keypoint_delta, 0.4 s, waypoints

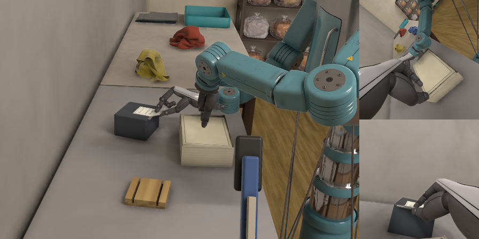R -35 558 1298, -76 60 -24, -64 -63 45, 0, tips 15 41 124, 16 54 126, 7 43 69. L 88 484 1086, -9 100 0, 3 0 -100, 9, tips 15 -30 125, 15 -64 125, 6 -44 75. Base. Camera 641, 2 41 91, 100 -5 0

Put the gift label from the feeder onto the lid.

R498486492503503497498498501t501508498i501489496m500500495 Lt500500500i500500500m500500500 B500500500
